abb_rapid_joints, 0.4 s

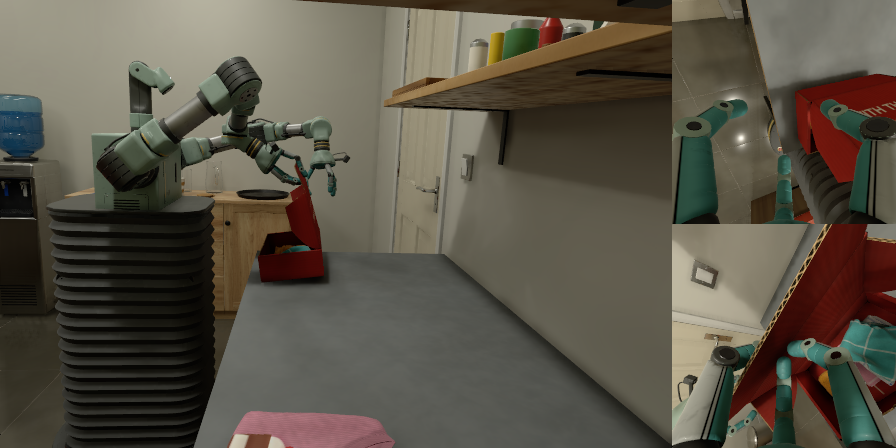R joints 130 6 -110 127 -149 105 93, 495 4 292, 85 -4 -53, -53 1 -85, 14, tips 0 -19 148, 12 7 145, -11 6 145. L joints 109 41 -100 75 -97 100 -68, 589 240 225, 7 -28 -96, 33 -90 28, 92, tips 0 54 147, 47 -27 147, -47 -27 147. Torso joints 306. Base. Camera 470 -1425 443, 10 98 -20, 99 -9 4
T_ROB_R: MoveAbsJ [130.0,6.1,-109.8,126.7,-148.9,104.6,93.0], vmax, fine, tool0;
T_ROB_R: g_MoveTo 14.3;
T_ROB_R: Set_thumb [0.0,-19.2,147.6];
T_ROB_R: Set_index [11.8,6.5,144.8];
T_ROB_R: Set_middle [-11.0,6.5,144.7];
T_ROB_L: MoveAbsJ [108.8,40.7,-100.4,75.0,-96.6,100.2,-67.6], vmax, fine, tool0;
T_ROB_L: g_MoveTo 92.2;
T_ROB_L: Set_thumb [0.0,54.3,146.8];
T_ROB_L: Set_index [47.0,-27.0,146.7];
T_ROB_L: Set_middle [-46.7,-26.7,146.9];
Set_torso [305.6];
Set_base [0.0,0.0,0.0];

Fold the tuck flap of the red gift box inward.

T_ROB_R: MoveAbsJ [129.8,6.6,-109.1,126.2,-147.9,104.0,92.2], vmax, fine, tool0;
T_ROB_R: g_MoveTo 14.5;
T_ROB_R: Set_thumb [0.0,-19.6,147.0];
T_ROB_R: Set_index [11.8,6.6,144.8];
T_ROB_R: Set_middle [-10.9,6.5,144.8];
T_ROB_L: g_MoveTo 92.9;
T_ROB_L: Set_thumb [0.0,54.9,146.7];
T_ROB_L: Set_index [47.2,-27.2,146.7];
T_ROB_L: Set_middle [-47.1,-26.9,146.9];
Set_base [0.0,0.2,0.0];
